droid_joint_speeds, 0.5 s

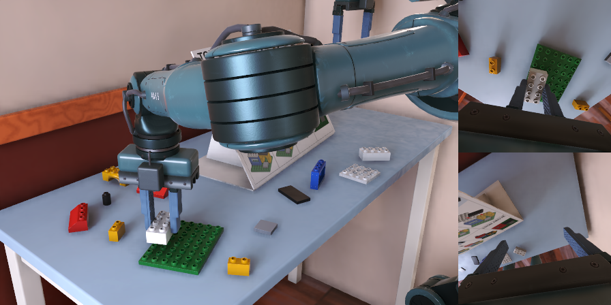R joints 100 38 -82 76 -85 105 -141, 539 -237 246, -1 1 -100, 0 -100 -1, 110. L joints 97 91 -110 108 86 -77 -34, 352 470 46, 1 0 -100, -78 -63 0, 30. Torso joints 293. Base. Camera -191 785 414, 71 -59 -37, -64 -77 0

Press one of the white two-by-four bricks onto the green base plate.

[0.00, 0.00, 0.00, 0.00, 0.00, 0.00, 0.00, 0.00, -0.02, 0.07, 0.00, -0.05, 0.01, 0.03, -0.23, 1.00, 0.000, 0.000, 0.000, 0.000]
